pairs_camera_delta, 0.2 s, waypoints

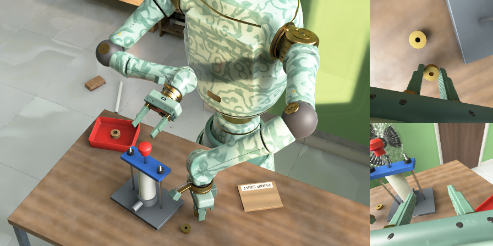R -124 16 1740, -59 74 -32, -79 -44 44, 64. L 42 263 1676, -1 71 70, -28 -68 68, 29. Base. Camera 1394, 1 -71 -70

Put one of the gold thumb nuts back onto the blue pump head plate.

R: position x=+0 y=+0 z=+0 | L: position x=+2 y=-21 z=-19 rotation rx=+0.1 ry=-9.8 rz=-9.8 grip=-4 | base forward=+0 left=+0 turn_left=+0.0
